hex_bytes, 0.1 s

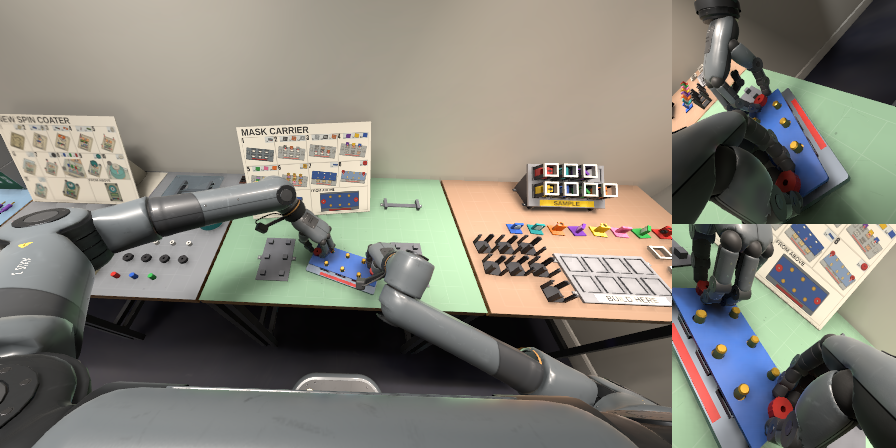R 107 574 290, -1 100 0, -11 0 99, 20, tips 17 29 123, 25 65 124, 6 65 125, -13 40 66. L -58 574 357, 0 100 0, -94 0 34, 18, tips 17 -31 123, 25 -67 124, 6 -65 124, -13 -41 58. Base. Camera 619, 0 78 62, 100 0 0

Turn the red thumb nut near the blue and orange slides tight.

8038088028007FD973F377F77D78098008167FF80081380A8008008147F67F87F581480F95DF6E80A8197FF8007EE802800800800800800800800800800
